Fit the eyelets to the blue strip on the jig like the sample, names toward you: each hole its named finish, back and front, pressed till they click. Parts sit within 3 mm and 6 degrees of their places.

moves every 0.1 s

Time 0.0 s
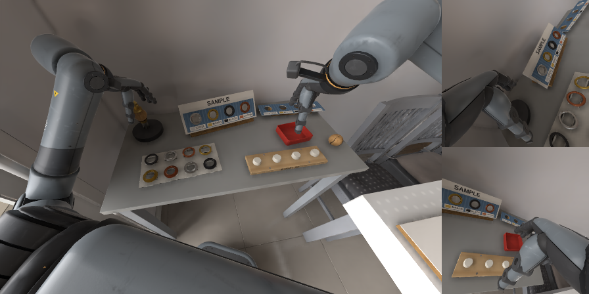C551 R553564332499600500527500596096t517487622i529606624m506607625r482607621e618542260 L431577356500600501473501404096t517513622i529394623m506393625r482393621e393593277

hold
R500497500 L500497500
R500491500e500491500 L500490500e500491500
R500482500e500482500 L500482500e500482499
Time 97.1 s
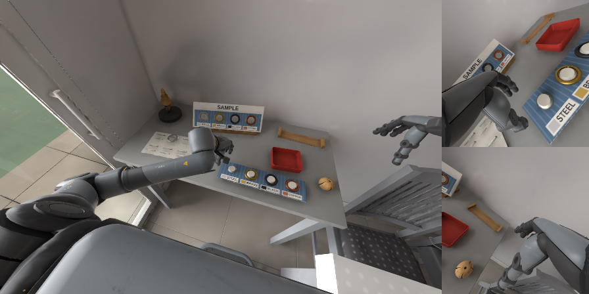C551 R628585321500600500530500596096t517487622i529606623m506607624r482607621e622525210 L500630345500600500447500415061t517492623i527415625m506415625r487460567e406597290

L451500527500490500500
L451500527500490500500
L451500527500490501500
L451501528500490501500
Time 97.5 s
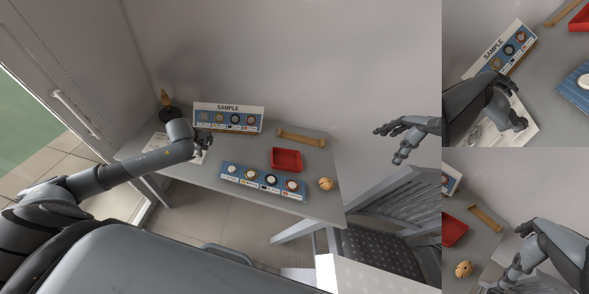C551 R628585321500600500530500596096t517487622i529606623m506607624r482607621e622525210 L479630357500600500461500408061t517492623i527415625m506415625r487460567e395590284

L452501528500490500500e483484490
L451501527500489500500e485484492
L451502527500490500500
L451504527500493501500
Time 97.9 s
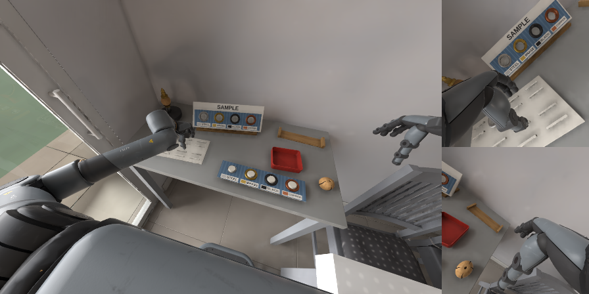C551 R628585321500600500530500596096t517487622i529606623m506607624r482607621e622525210 L457631369501600499475500403061t517492623i527415625m506415625r487460567e389584280

L452504527501496501500
L452505527
L455505526
L460505522500500500500
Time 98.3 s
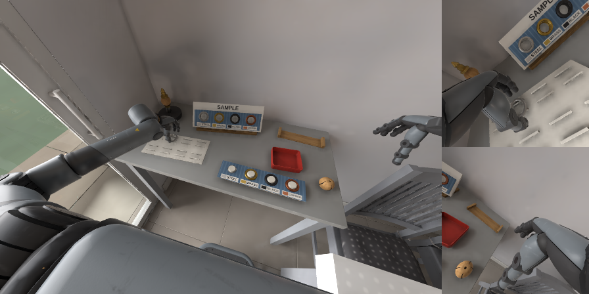C551 R628585321500600500530500596096t517487622i529606623m506607624r482607621e622525210 L437633381500600500477500403061t517492623i527415625m506415625r487460567e386579279

L470504516
L482503510
L492501505
hold
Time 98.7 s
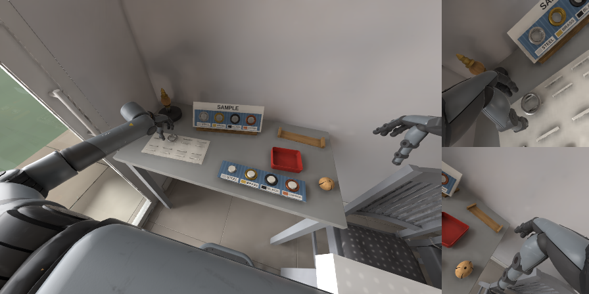C551 R628585321500600500530500596096t517487622i529606623m506607624r482607621e622525210 L430634385500600500477500403061t517492623i527415625m506415625r487460567e386577280

hold
hold
L504502499
L508504498500501500500
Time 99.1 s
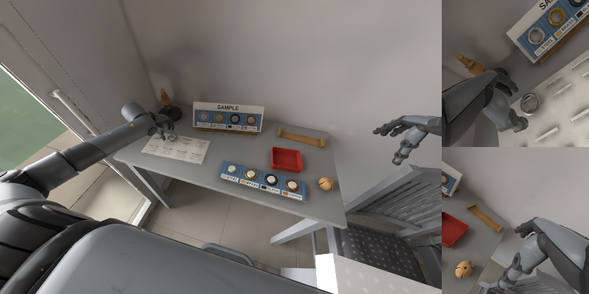C551 R628585321500600500530500596096t517487622i529606623m506607624r482607621e622525210 L431634384500600500477500403061t517492623i527415625m506415625r487460567e386577280

L512507498
L513509498500502500500
L509511498
L504511499
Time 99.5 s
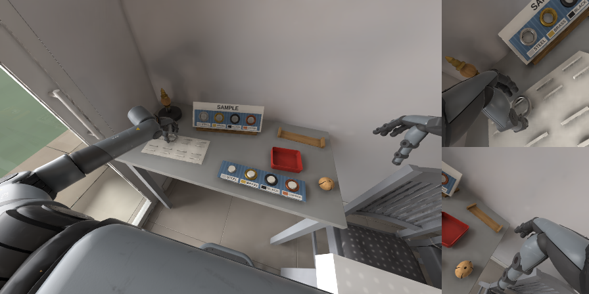C551 R628585321500600500530500596096t517487622i529606623m506607624r482607621e622525210 L436639384500600500474500403061t517492623i527415625m506415625r487460567e387580281

L501510499
L500508499t500496500i500503500m500503500
L500505500500499500500t500494500i500505500m500505500
L500502500500497500500i500505500m500505500
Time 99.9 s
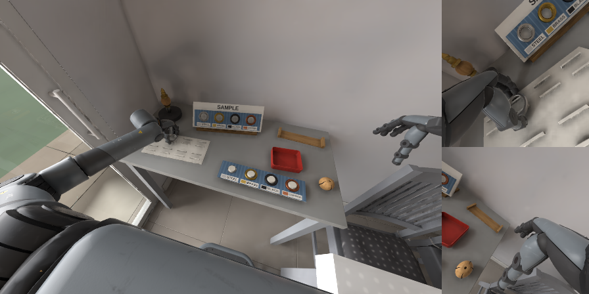C551 R628585321500600500530500596096t517487622i529606623m506607624r482607621e622525210 L436642384500600500476500403054t517488623i527418625m506418625r487460567e388582280

L500500500500497500500t500495500i500505500m500505500
L500500500500498500500t500496500i500505500m500505500
Lt500500501i500501500m500501500
L500500500500499500500t500495500i500501500m500501500r500500499
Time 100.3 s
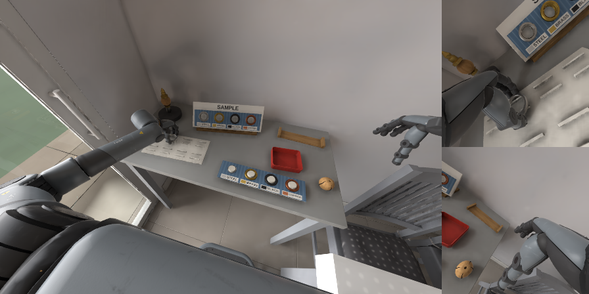C551 R628585321500600500530500596096t517487622i529606623m506607624r482607621e622525210 L436642384500600500478500402051t517488624i526421625m506421625r487460567e389583280

Lt500493500i500501500r500500497
Li500502500m500502499
L500499500t501493499i500503499m500504499r500500497
L500493500r500500497
